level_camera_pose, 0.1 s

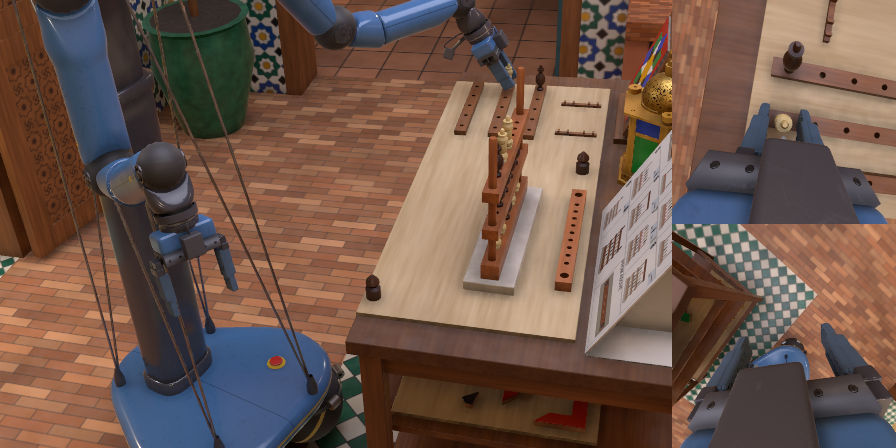R -295 923 1202, 16 96 -25, -84 0 -54, 94. L 330 995 2058, 50 85 -15, -29 0 -96, 38. Base. Camera 1890, -5 55 83, 100 8 0
R426731551516596475416500446094 L583749765550585485471500404038 B500500500

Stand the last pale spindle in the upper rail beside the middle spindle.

L582749765551585485471501404000
